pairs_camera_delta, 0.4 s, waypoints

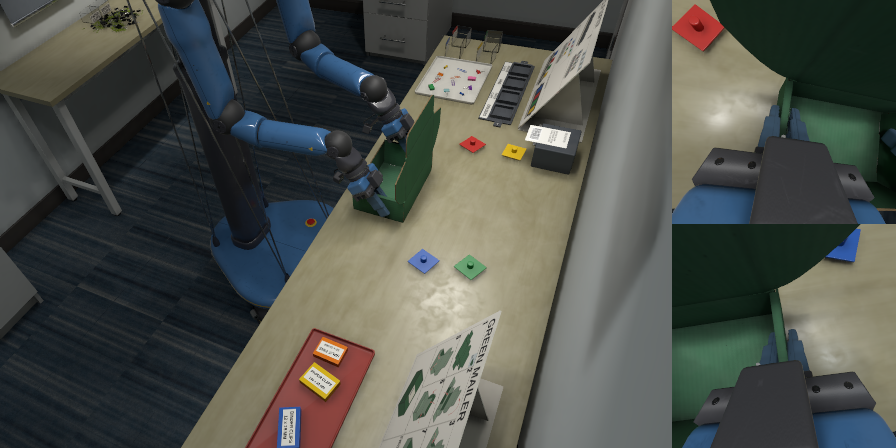R 134 -41 1488, 58 73 35, -43 64 -63, 14. L 233 -211 1598, 57 75 34, -45 63 -63, 16. Base. Camera 1923, -8 -68 -73

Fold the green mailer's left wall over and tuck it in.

R: position x=-1 y=+6 z=+3 rotation rx=-2.0 ry=-0.8 rz=+1.3 grip=-8 | L: position x=+3 y=+9 z=+15 rotation rx=+6.3 ry=+1.0 rz=-2.6 grip=-2 | base forward=+0 left=+0 turn_left=+0.0
